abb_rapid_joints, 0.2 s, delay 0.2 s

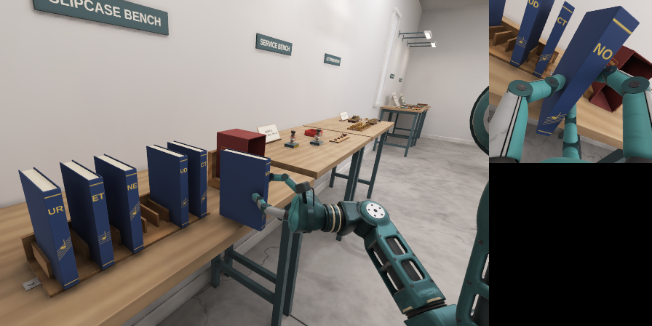R joints 59 -13 130 84 -78 27, 425 -199 106, 92 -38 2, -39 -92 0, 43, tips 0 -16 152, 32 18 154, -32 18 154. Torso joints 580. Base. Camera 336 354 377, 23 -92 -32, -97 -26 5
MoveAbsJ [59.1,-13.4,130.4,84.5,-77.6,26.5], vmax, fine, tool0;
g_MoveTo 43.0;
Set_thumb [0.0,-16.1,152.3];
Set_index [31.9,18.4,153.9];
Set_middle [-31.6,18.3,153.6];
Set_torso [579.7];
Set_base [0.0,0.0,0.0];

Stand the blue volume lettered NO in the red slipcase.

MoveAbsJ [76.3,-1.3,118.2,92.7,-92.1,25.7], vmax, fine, tool0;
g_MoveTo 28.1;
Set_thumb [0.0,8.9,138.4];
Set_index [26.0,15.5,152.3];
Set_middle [-25.8,14.4,152.4];
